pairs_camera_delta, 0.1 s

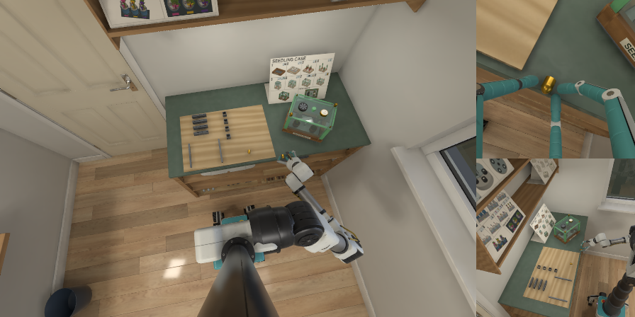R 307 -11 1224, -6 -27 96, 99 -10 3, 23, tips 0 -35 199, 8 5 199, -8 5 199. Base. Camera 1161, 0 -36 -93

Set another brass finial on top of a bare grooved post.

position x=-1 y=-3 z=+10 rotation rx=+0.1 ry=-0.1 rz=+0.0 grip=-1 thumb thumb_x=+0 thumb_y=+0 thumb_z=+0 index index_x=+0 index_y=+0 index_z=+1 middle middle_x=+0 middle_y=+0 middle_z=+0 | base forward=+0 left=+0 turn_left=+0.0
